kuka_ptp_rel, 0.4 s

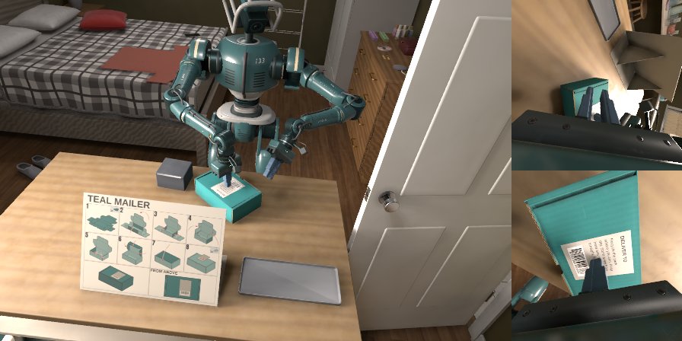R joints 78 7 -87 60 84 -85 4, 535 -6 86, -6 5 -100, 75 -66 -8, 0. L joints 71 53 -80 110 52 -47 104, 555 149 166, 63 -38 -68, 36 -63 69, 14. Torso joints 427. Base. Camera 1574 142 973, -79 -3 -61, -9 99 7

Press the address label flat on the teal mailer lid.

R: PTP_REL {A1 0.84, A2 0.42, A3 0.59, A4 1.45, A5 0.26, A6 -1.07, A7 0.96}
L: PTP_REL {A1 0.03, A2 0.12, A3 0.08, A4 0.33, A5 -0.13, A6 -0.17, A7 0.18}
